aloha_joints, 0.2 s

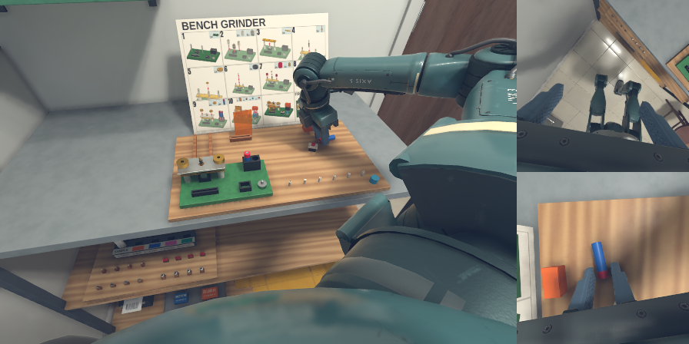R joints 97 81 -109 98 -107 90 -53, 383 -533 32, -11 -32 -94, -95 32 0, 24. L joints 147 40 -114 101 134 -98 55, 376 179 340, 0 0 -100, 0 -100 0, 110. Torso joints 333. Base. Head -40 46. Camera 91 -52 442, 53 -45 -72, -65 -76 0
[2.564, 0.690, -1.995, 1.759, 2.333, -1.706, 0.956, 1.00, 1.694, 1.409, -1.900, 1.706, -1.862, 1.572, -0.923, 0.22, 0.333, 0.000, 0.000, 0.000, -0.702, 0.800]

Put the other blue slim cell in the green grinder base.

[2.565, 0.690, -1.995, 1.760, 2.333, -1.706, 0.956, 1.00, 1.690, 1.400, -1.899, 1.698, -1.858, 1.571, -0.913, 0.22, 0.333, 0.000, 0.000, 0.000, -0.702, 0.800]
